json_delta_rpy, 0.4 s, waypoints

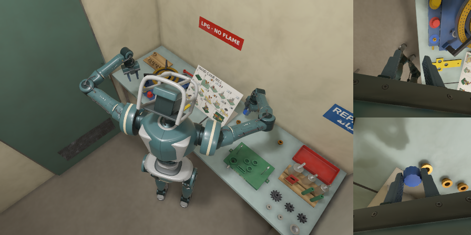R 513 -428 941, -4 13 -99, -94 -33 -1, 34. L 411 384 1165, 1 0 -100, 64 -77 1, 43. Base. Camera -451 -200 2153, 53 17 -83, 28 -96 -2

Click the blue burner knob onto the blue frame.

{"right": {"position": {"x": -19.0, "y": 13.3, "z": 110.6}, "rotation": {"roll": -0.2, "pitch": 0.3, "yaw": 6.9}, "grip": 0.00}, "left": {"position": {"x": 0.1, "y": -0.2, "z": 0.3}, "rotation": {"roll": 0.4, "pitch": 0.7, "yaw": -0.1}}, "base": {"forward": -0.3, "left": -0.1, "turn_left": 0.0}}
